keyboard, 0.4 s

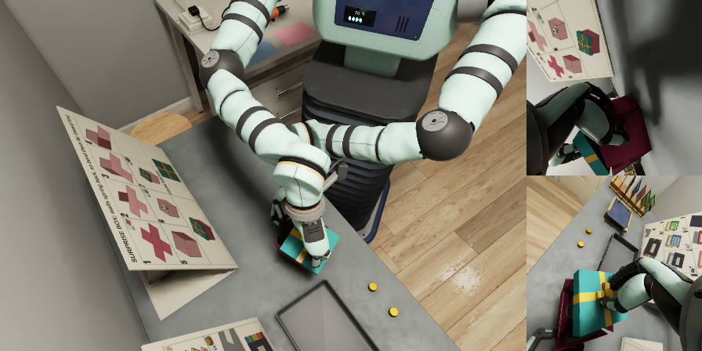R 59 614 245, -6 96 26, 23 27 -94, 20, tips 13 22 105, 18 54 105, 4 55 106. L 34 694 326, 33 54 -78, 89 9 44, 18, tips 14 -18 91, 14 -61 91, 5 -37 62. Base. Camera 731, -5 83 55, 100 6 0

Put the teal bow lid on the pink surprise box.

R> a6 w14 x15 L> s1
